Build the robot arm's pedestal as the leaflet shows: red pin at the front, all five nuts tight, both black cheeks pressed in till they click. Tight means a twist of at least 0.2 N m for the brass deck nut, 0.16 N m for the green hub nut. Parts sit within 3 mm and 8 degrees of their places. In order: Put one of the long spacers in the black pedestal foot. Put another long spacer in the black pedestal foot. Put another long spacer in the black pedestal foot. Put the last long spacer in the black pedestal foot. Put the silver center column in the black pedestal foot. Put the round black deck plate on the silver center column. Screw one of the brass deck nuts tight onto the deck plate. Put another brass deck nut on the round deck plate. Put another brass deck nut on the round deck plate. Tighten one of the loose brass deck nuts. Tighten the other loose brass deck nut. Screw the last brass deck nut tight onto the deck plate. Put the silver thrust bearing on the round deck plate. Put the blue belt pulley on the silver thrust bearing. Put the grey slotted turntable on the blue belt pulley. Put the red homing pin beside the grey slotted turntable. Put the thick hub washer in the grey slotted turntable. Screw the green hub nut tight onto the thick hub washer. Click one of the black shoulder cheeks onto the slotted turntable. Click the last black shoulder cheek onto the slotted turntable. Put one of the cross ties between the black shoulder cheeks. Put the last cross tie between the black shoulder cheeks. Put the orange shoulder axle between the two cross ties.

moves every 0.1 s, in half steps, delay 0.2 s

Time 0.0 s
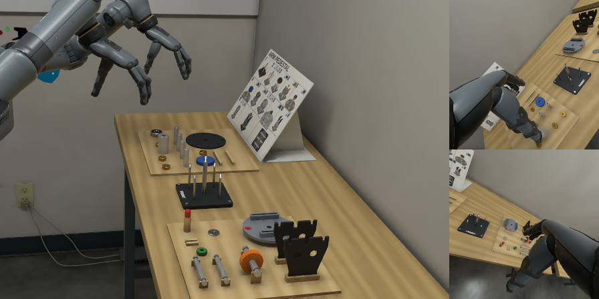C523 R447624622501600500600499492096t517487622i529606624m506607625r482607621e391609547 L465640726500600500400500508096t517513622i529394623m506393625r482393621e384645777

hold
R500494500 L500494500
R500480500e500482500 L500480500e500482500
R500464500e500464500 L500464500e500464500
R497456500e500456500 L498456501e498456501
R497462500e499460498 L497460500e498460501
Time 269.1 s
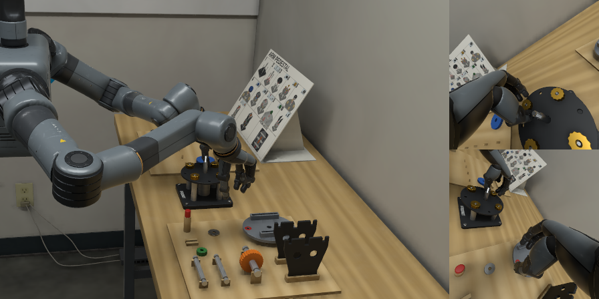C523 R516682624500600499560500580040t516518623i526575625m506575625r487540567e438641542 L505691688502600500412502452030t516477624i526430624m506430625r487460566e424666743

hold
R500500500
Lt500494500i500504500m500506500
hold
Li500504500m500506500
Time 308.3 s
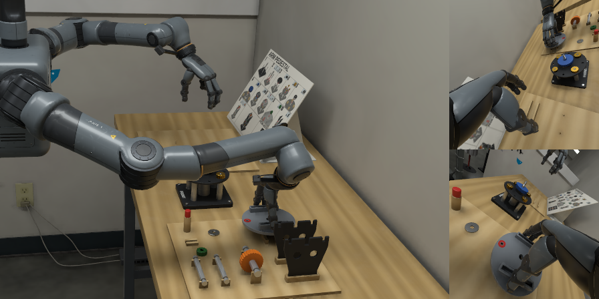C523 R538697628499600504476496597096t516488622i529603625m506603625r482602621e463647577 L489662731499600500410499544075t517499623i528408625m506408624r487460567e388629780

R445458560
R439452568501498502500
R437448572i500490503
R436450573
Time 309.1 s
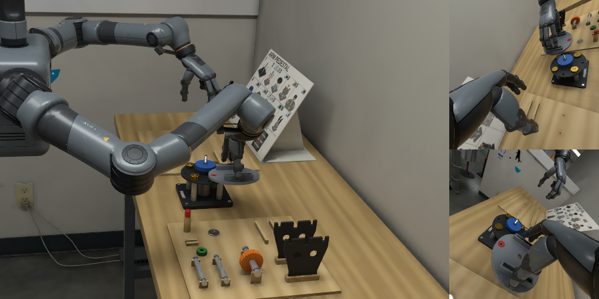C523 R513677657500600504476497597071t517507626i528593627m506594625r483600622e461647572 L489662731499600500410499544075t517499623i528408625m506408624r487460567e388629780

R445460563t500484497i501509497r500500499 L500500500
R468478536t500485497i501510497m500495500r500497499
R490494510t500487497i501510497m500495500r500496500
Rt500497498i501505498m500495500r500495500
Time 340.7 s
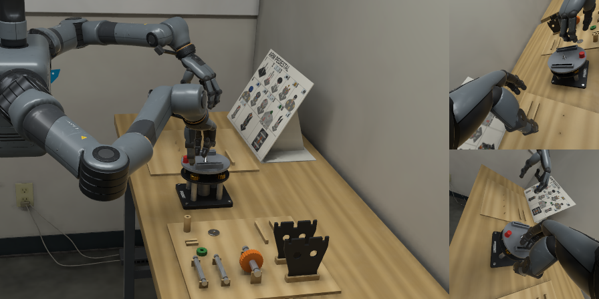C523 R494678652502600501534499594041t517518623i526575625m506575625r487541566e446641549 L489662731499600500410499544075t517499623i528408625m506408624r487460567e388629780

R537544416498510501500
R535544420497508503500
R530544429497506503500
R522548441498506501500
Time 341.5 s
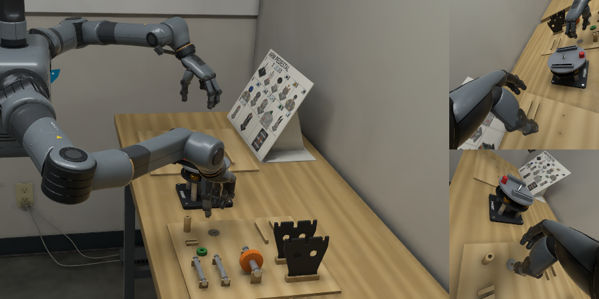C523 R505700623500600499543501590041t517518623i526575625m506575625r487541566e434640540 L489662731499600500410499544075t517499623i528408625m506408624r487460567e388629780

R500518497
hold
hold
hold
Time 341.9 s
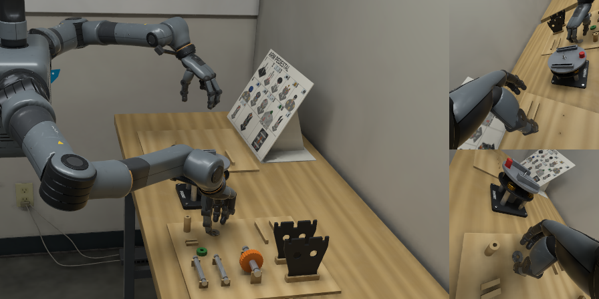C523 R506706622500600499543501590041t517518623i526575625m506575625r487541566e434642540 L489662731499600500410499544075t517499623i528408625m506408624r487460567e388629780

hold
R501508502t500505500i499494500m500494500
R500516503
R500520503500502503500t500505500i499493500
R500518500t500504500i499493500m500494500
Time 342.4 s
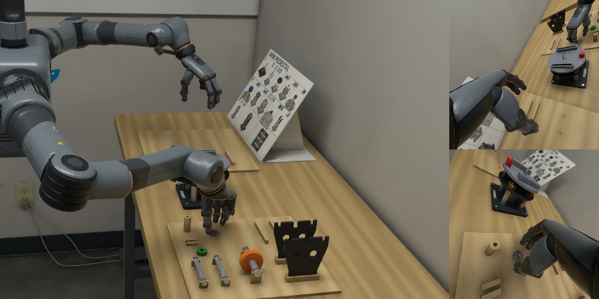C523 R506708623500600499543501590034t517521624i526571625m506571625r487541566e434643540 L489662731499600500410499544075t517499623i528408625m506408624r487460567e388629780

Rt500504500i499493500m500494500
R500502500t500504500i499493500m500494500
Rt500504500i499493499m500494500
Rt500504500i499492499m500494500
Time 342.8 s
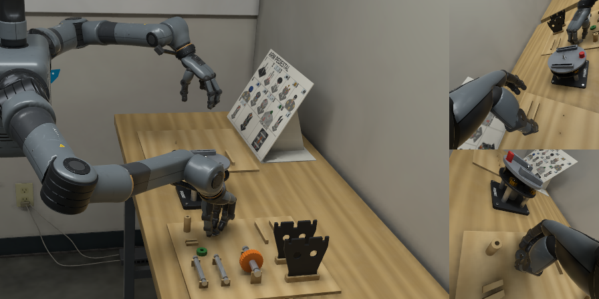C523 R506710623499600499544502590023t517525624i525564625m506564625r487541566e434644541 L489662731499600500410499544075t517499623i528408625m506408624r487460567e388629780

Rt500504500i499493500m500494500
Rt500503499i500499499m500499499
Rt500506499i500498499m500498498r500500498
Rt500505498r500500497
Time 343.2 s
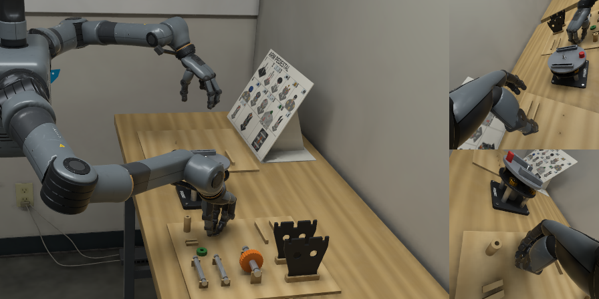C523 R506710623499600499544502590015t517528624i524557625m506560625r487541566e434644541 L489662731499600500410499544075t517499623i528408625m506408624r487460567e388629780

Rt500505499i500498499
Rt500504499m500497499r500500497
Rt500505499i500498499r500500497
Rt501506498i500497499m500496498
Rt501507498r500500497
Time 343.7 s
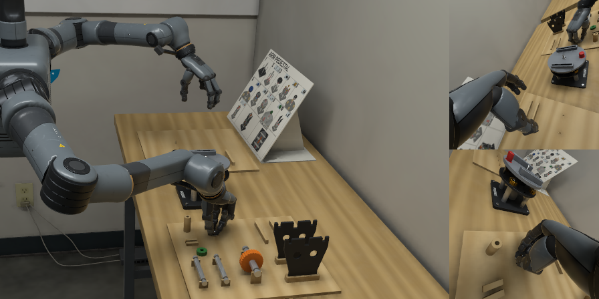C523 R506710623499600498544502590012t517531623i524557624m506561624r487541563e434644541 L489662731499600500410499544075t517499623i528408625m506408624r487460567e388629780

Rm500495498
Rr500501497
hold
R500500500r500501498
R500486500
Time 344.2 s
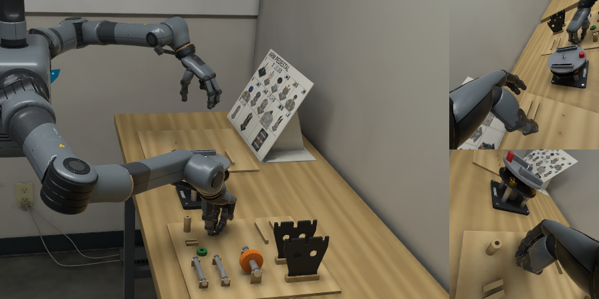C523 R506710623499600498544502590012t517531623i524557624m506561624r487541558e434644541 L489662731499600500410499544075t517499623i528408625m506408624r487460567e388629780

R499466506
R500440516500504497500
R499426527500506500500
R497432544500508500500
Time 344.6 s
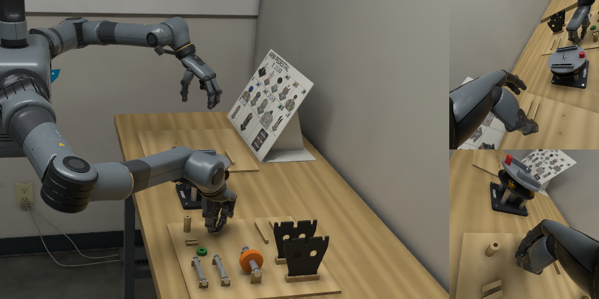C523 R506706623499600499544502590012t517531623i524557624m506561624r487542557e434643540 L489662731499600500410499544075t517499623i528408625m506408624r487460567e388629780

R495446558500510500500
R493450570500512500500
R493444580500514500500
R490442586500516500500
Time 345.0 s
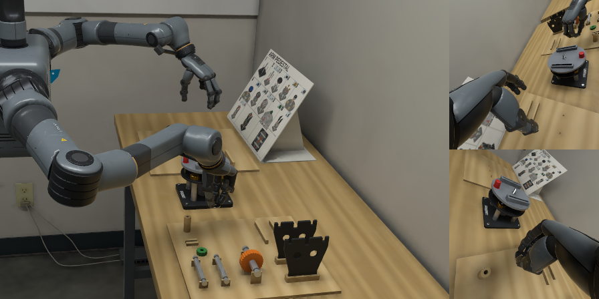C523 R505691634500600499551501586012t517531623i524557624m506560624r487542557e440642544 L489662731499600500410499544075t517499623i528408625m506408624r487460567e388629780

R487442585500516500500
R484440585500516500500
R483440584500516500500
R483442581500514500500
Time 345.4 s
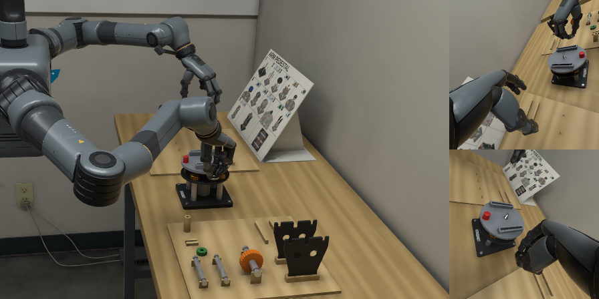C523 R503679652499600499561501579012t517531623i524557624m506560624r487542557e451645555 L489662731499600500410499544075t517499623i528408625m506408624r487460567e388629780

R482448576500514500500
R483468565500512500500
R485492551502510499500
R489526534502506499500
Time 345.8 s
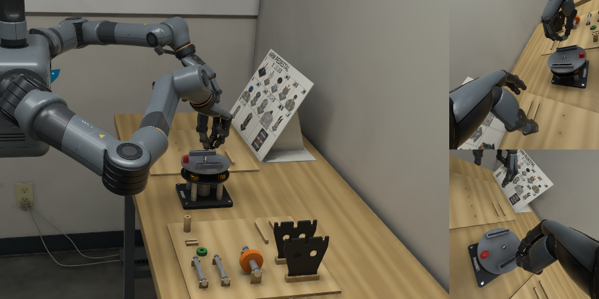C523 R500667669499600499569502572012t517531623i524557624m506560624r487542557e461645570 L489662731499600500410499544075t517499623i528408625m506408624r487460567e388629780

R494550521502504499500e499518511
R498552510
R500536503
R500520500
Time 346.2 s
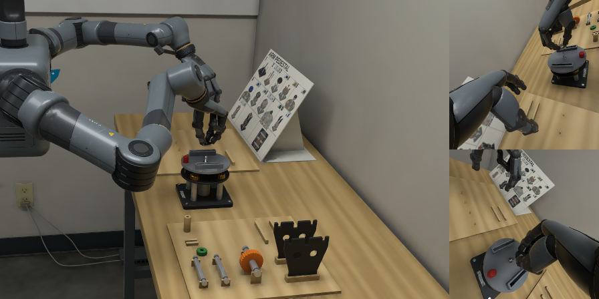C523 R498674676500600499573501569012t517531623i524557624m506560624r487542557e462648574 L489662731499600500410499544075t517499623i528408625m506408624r487460567e388629780

hold
hold
hold
hold
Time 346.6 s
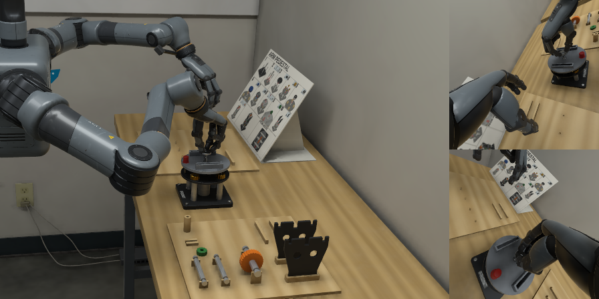C523 R499677676500600499573500569012t517531623i524557624m506560624r487542557e461649573 L489662731499600500410499544075t517499623i528408625m506408624r487460567e388629780

R500500500
R500504503
R500508503498500501500
R500510500
R500512500
R500512500
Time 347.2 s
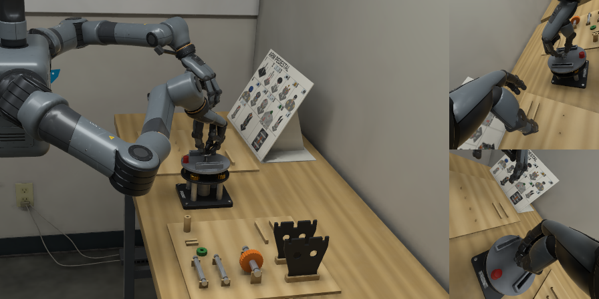C523 R499679677499600499573501569012t517531623i524557624m506560624r487542557e461650574 L489662731499600500410499544075t517499623i528408625m506408624r487460567e388629780

R500510500
R500510500
R500512500
R499510498
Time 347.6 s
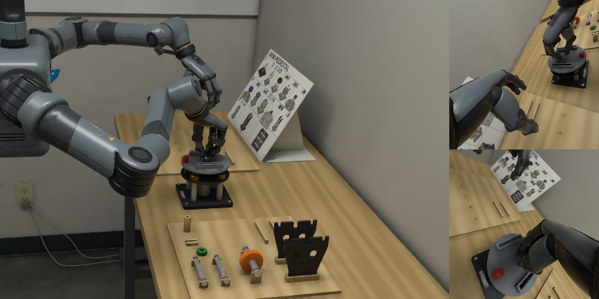C523 R499681677499600499573501569012t517531623i524557624m506560624r487542557e461651574 L489662731499600500410499544075t517499623i528408625m506408624r487460567e388629780

R499508498
R500506500
hold
hold
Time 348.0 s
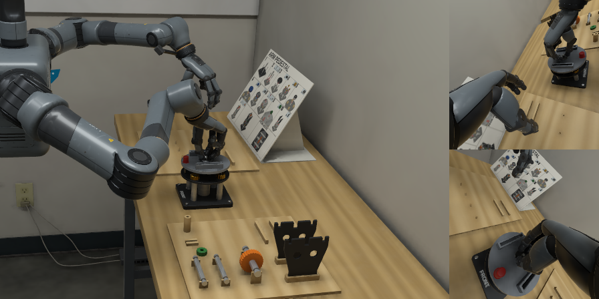C523 R499683677499600499573501569012t517531623i524557624m506560624r487542557e460652574 L489662731499600500410499544075t517499623i528408625m506408624r487460567e388629780

Rr500501499
R499498498t501505499i500500499m500498499r500500501
Rt500497500i501508501m500506500r500499505
R500496500t500490501i501516501m500512500r500498508
R500484500t499487501i502516501m500514500r500500507
R500466497r500499505
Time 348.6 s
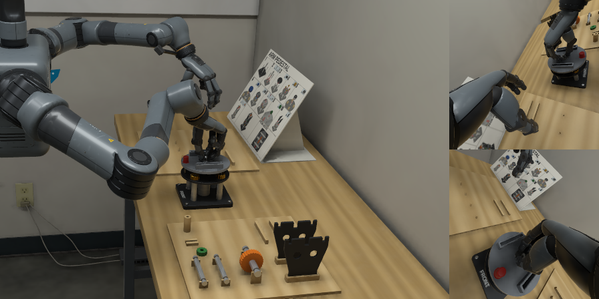C523 R499683677499600499573501569015t517531622i525561624m506563624r487541560e460652573 L489662731499600500410499544075t517499623i528408625m506408624r487460567e388629780

R504448489t500495500m500504500r500499503
R506438479500498500500r500499502
R511458466502494499500
R515488452502492499500
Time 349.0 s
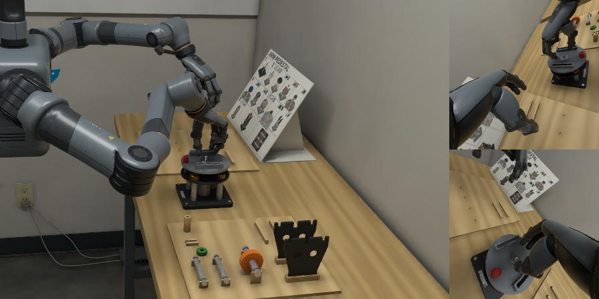C523 R499675675500600499572501569039t517519623i526574625m506574624r487540566e461647572 L489662731499600500410499544075t517499623i528408625m506408624r487460567e388629780

R518514436500492500500
R522526425500490500500
R522534416502488499500
R518536411503488500500e448484429
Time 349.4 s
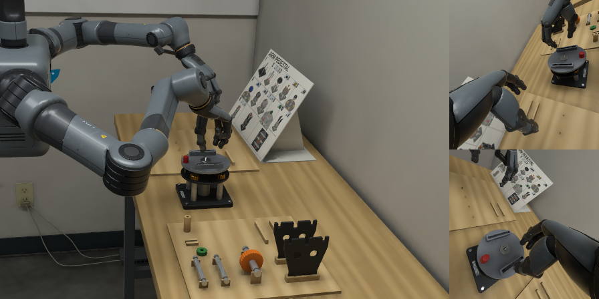C523 R502673664500600499568500573039t517519623i526574625m506575624r487540567e455646561 L489662731499600500410499544075t517499623i528408625m506408624r487460567e388629780

R514536409502490499500e446476433
R510536407502490499500e444470437
R504536407502488499500e441468443
R498536406502488499500e440460448
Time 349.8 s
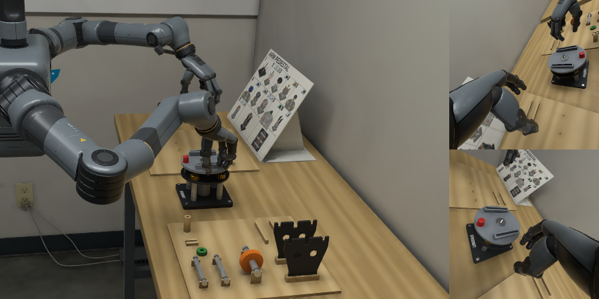C523 R505681644501600501562499579039t517519623i526574625m506574624r487540567e443641546 L489662731499600500410499544075t517499623i528408625m506408624r487460567e388629780

R494538404500488500500e441450453
R489536404500488500500
R485536402500488500500
R483534406500490500500
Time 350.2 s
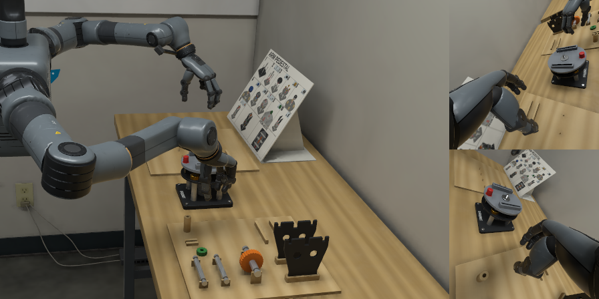C523 R504689624501600502554498584039t517519623i526574625m506574624r487540567e430631536 L489662731499600500410499544075t517499623i528408625m506408624r487460567e388629780

R482530417502492499500
R483528429500492500500
R486532445500492500500
R490534462
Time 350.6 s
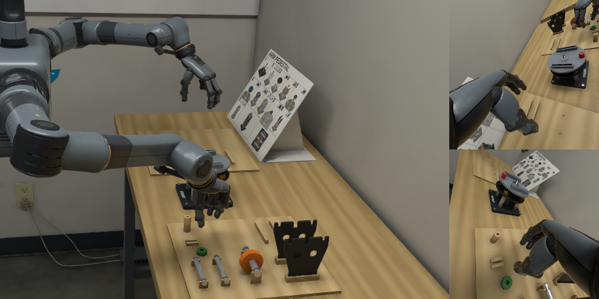C523 R500696605502600503547496588039t517519623i526574625m506574624r487540567e421619533 L489662731499600500410499544075t517499623i528408625m506408624r487460567e388629780

R495532478
R498528491498498501500
R497516497
hold
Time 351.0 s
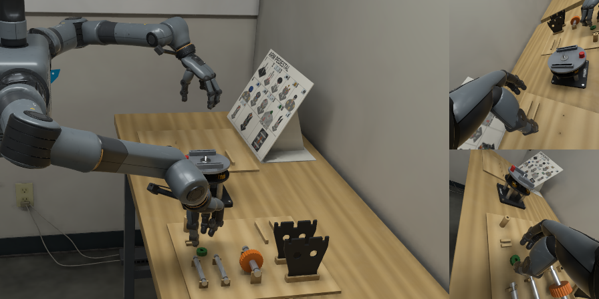C523 R498703598502600503545496589039t517519623i526574625m506574624r487540567e419620532 L489662731499600500410499544075t517499623i528408625m506408624r487460567e388629780

hold
hold
R500500500
hold
hold
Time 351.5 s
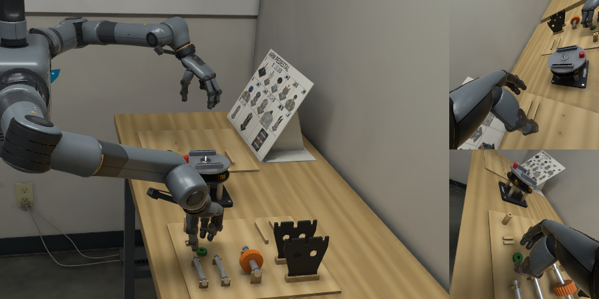C523 R498704598502600503544497590039t517519623i526574625m506574624r487540567e419620532 L489662731499600500410499544075t517499623i528408625m506408624r487460567e388629780

R500512500t500505500i500495500m500496500
R501522502
R503526500m500496500
R503522500t500504500i500495500m500496500
R502514499t500503500i500495500m500496500
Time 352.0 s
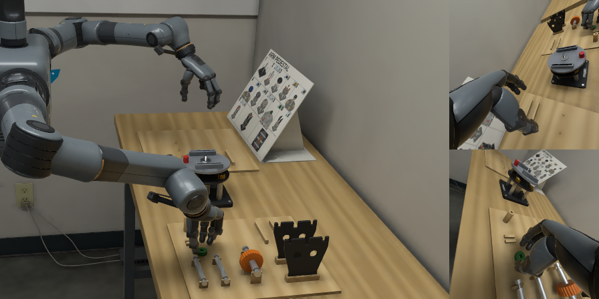C523 R498708598501600503544497590031t517523623i526570625m506571624r487540567e420624532 L489662731499600500410499544075t517499623i528408625m506408624r487460567e388629780

Rt500503500m500496500
Rt500504500i500495500m500496500
Ri500495500m500496500
Rt500504500i500495500m500496500
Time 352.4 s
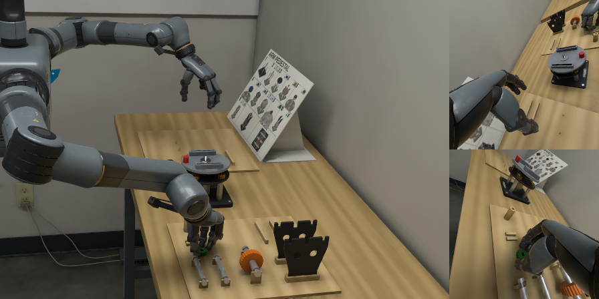C523 R498710598501600502544497590023t517526623i525565625m506566624r487540567e420626532 L489662731499600500410499544075t517499623i528408625m506408624r487460567e388629780

Rt500499500i500499500m500496500
Rt500502500i500499500m500500499
Rt500507498i500497499m500499499r500500498
Rt501511497i500495498m500498498r500500497
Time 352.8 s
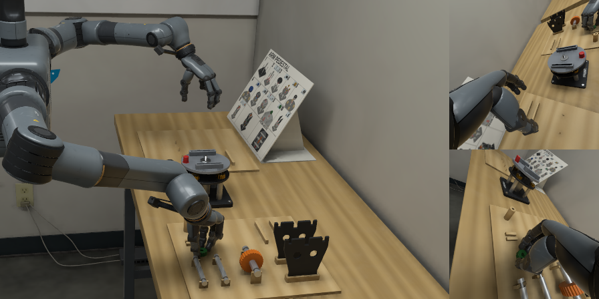C523 R498709598501600502544497590020t517526624i525562625m506563625r487540567e420625532 L489662731499600500410499544075t517499623i528408625m506408624r487460567e388629780

Rt501511497m500496499
Ri500494499m500495499r500500497
Ri500494499r500500497
hold
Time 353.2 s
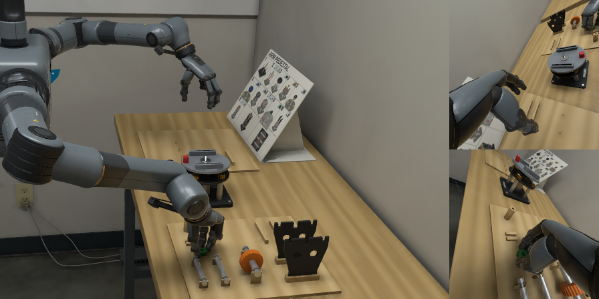C523 R498710598501600503544497590018t517529623i525562625m506564624r487540564e420626532 L489662731499600500410499544075t517499623i528408625m506408624r487460567e388629780

Rr500500497
R500498500
R501486502
R502470506500502500500r500501497
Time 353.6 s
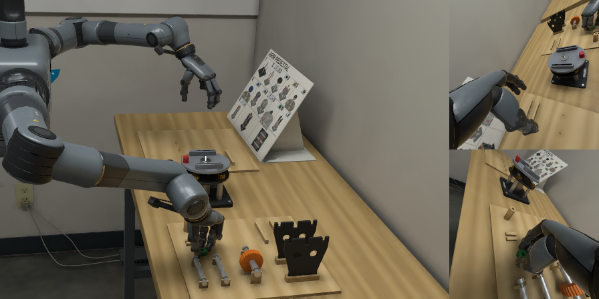C523 R499709598501600503544497590018t517529623i525562625m506564624r487540560e420625532 L489662731499600500410499544075t517499623i528408625m506408624r487460567e388629780

R508454516500504500500
R514446530500506500500
R522454549500510500500
R529466564500516500500r500502499
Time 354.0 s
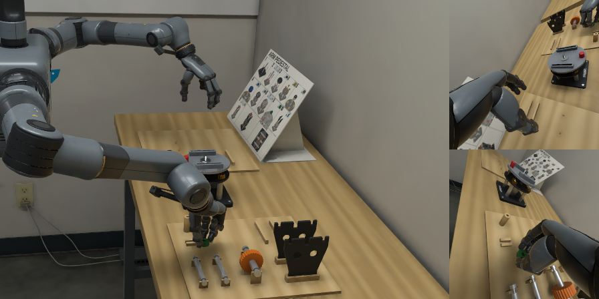C523 R500701601502600503547497588018t517529623i525562625m506563624r487541557e421622532 L489662731499600500410499544075t517499623i528408625m506408624r487460567e388629780

R533468579500518500500
R535464590500522500500
R533462597500524500500
R528460601500524500500
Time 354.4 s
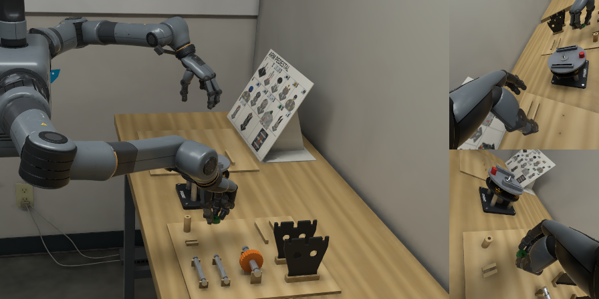C523 R508693617502600502558498581018t517529623i525562625m506563624r486543556e429632536 L489662731499600500410499544075t517499623i528408625m506408624r487460567e388629780

R518460599502524499500
R509460596502526499500
R498460592500526500500
R489460588500524500500
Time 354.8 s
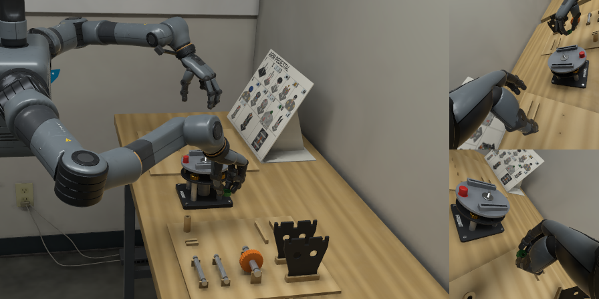C523 R512685638502600502572497569018t517529623i525562625m506563624r486543556e442644547 L489662731499600500410499544075t517499623i528408625m506408624r487460567e388629780

R480460586500524500500
R470462584500524500500
R463462581499524498500
R458464575499522498500
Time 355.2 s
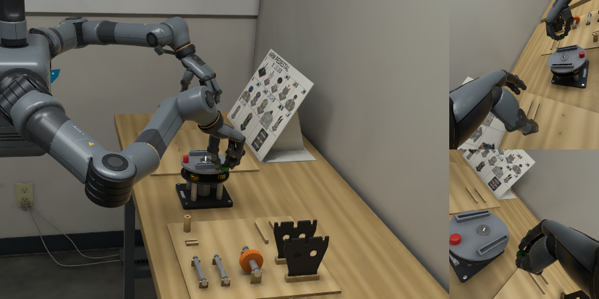C523 R509676657502600501584497554018t517529623i525562625m506563624r486543556e454649561 L489662731499600500410499544075t517499623i528408625m506408624r487460567e388629780

R459470564500520500500e535498565
R464484555500516500500e527498555
R472508541500512500500
R480532529500508500500
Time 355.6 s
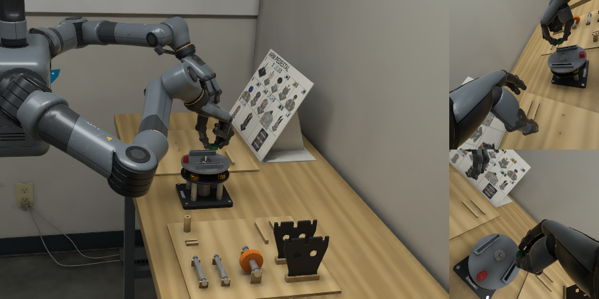C523 R502670670503600501591497542018t517529623i525562625m506563624r486543556e460649572 L489662731499600500410499544075t517499623i528408625m506408624r487460567e388629780

R489538514500504500500
R494530505500502500500
R498516501
hold
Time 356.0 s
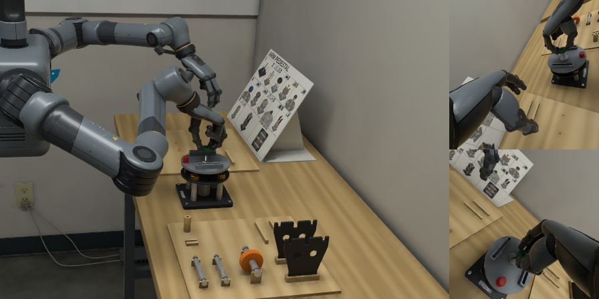C523 R498677676503600500593497537018t517529623i525562625m506563624r486543556e462653579 L489662731499600500410499544075t517499623i528408625m506408624r487460567e388629780

hold
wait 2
R498504501500500497500
R498508501502500496500
R498510501502500496500
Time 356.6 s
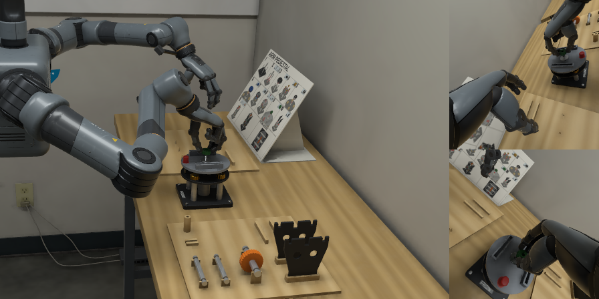C523 R498677676503600501593497537018t517529623i525562625m506563624r486543556e462653579 L489662731499600500410499544075t517499623i528408625m506408624r487460567e388629780

R498512501
R500512500500500497500
R500512500
R500508500
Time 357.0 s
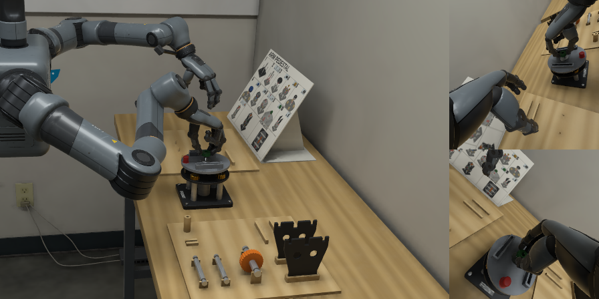C523 R498680676506600501593494537018t517529623i525562625m506563624r486543556e461655578 L489662731499600500410499544075t517499623i528408625m506408624r487460567e388629780

R500504500
R500502500
hold
hold
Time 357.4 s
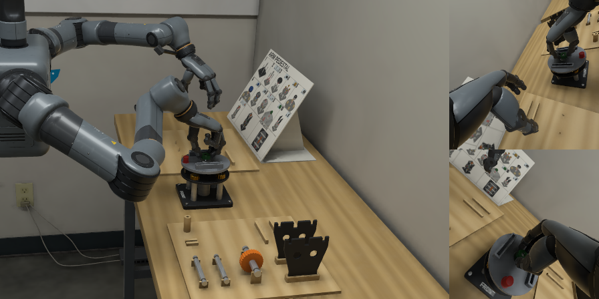C523 R498681676507600501593493537018t517528623i525562625m506563624r486543556e460655578 L489662731499600500410499544075t517499623i528408625m506408624r487460567e388629780

R500500500t500504499i500497499m500498499
Rt500499500i500499500m500499500
Ri500501500m500501500
R500500500t500499500i500502500m500502500
R506502501498502507500t500498500i500503500m500503500
R513504503496502514500t500497500i500503500m500503500
R515504516496500511500t500496500i500504500m500504500
R516502529t500497500
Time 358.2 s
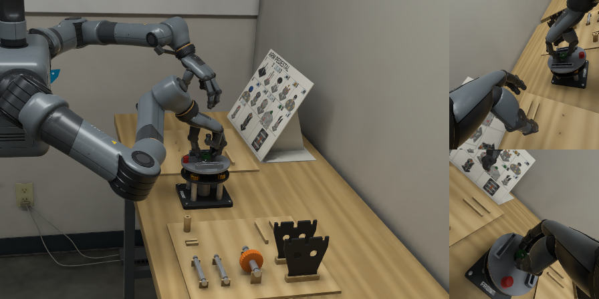C523 R499682677502600500593498536025t517524623i525564625m506566625r486543556e461655580 L489662731499600500410499544075t517499623i528408625m506408624r487460567e388629780

R521502529
R532502520t502504499
R545500505t501507499
R551500487t499509499e504486492
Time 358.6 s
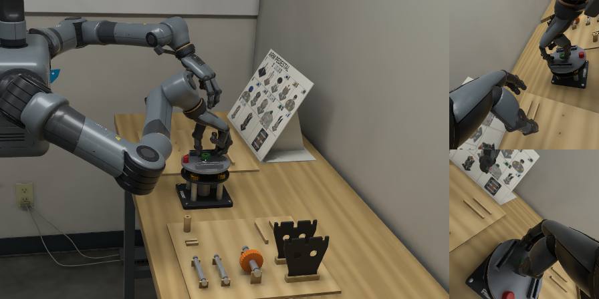C523 R503682682500600499593501536037t518515624i525567625m506569625r486543556e463654586 L489662731499600500410499544075t517499623i528408625m506408624r487460567e388629780

R535502461t496509499
R506502444
R473498457t499501500i500503500m500501500r500498504
R453496484t500499501r500499505
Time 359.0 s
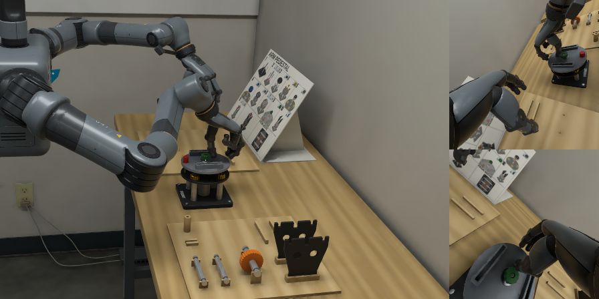C523 R510682677500600499593501536028t517524623i525567625m506569625r486543556e464652584 L490662732499600500410499544075t517499623i528408625m506408624r487460567e388629780

R456500513r500499505
R471502528r500499506
R485500535t502500500
R497500538 L500500503
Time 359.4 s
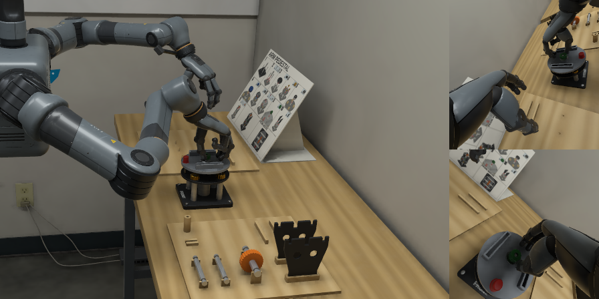C523 R501682675500600499593500536033t513521624i526570625m506570625r487541562e461654579 L489662731499600500410499544075t517499623i528408625m506408624r487460567e388629780

R515500534t505506500
R530500524
R545500507t502510499
R553500486t500510499e505486493 L503502497
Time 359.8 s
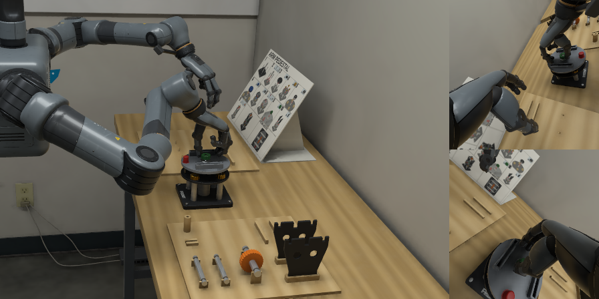C523 R503682682500600499593500536036t519518624i526570625m506570625r487541565e463654586 L489661732499600500410500544075t517499623i528408625m506408624r487460567e388629780

R535502461t498508499e498488468
R507500448t498501500
R474498459t498497500r500500501 L499498496
R455498485 L497498500
